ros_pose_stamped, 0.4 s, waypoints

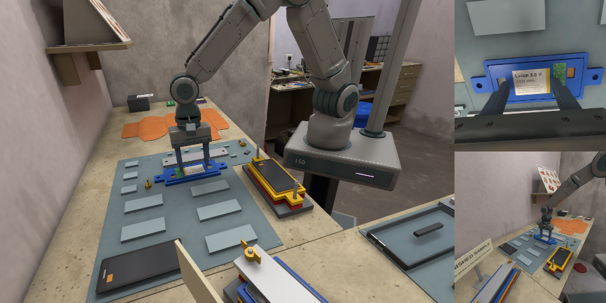R 436 -330 31, 0 0 -100, 73 -69 0, 66. Base. Camera 879 37 371, -77 -43 -47, -47 88 -4
pose: {position: {x: 0.4356, y: -0.3300, z: 0.0313}, orientation: {x: -0.918, y: -0.396, z: -0.003, w: 0.001}}
gripper: {position: 0.0663}
base: {forward: 0.0000, left: 0.0000, turn_left: 0.000}

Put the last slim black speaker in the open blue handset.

pose: {position: {x: 0.3135, y: -0.2668, z: 0.0515}, orientation: {x: -0.812, y: -0.584, z: 0.000, w: 0.003}}
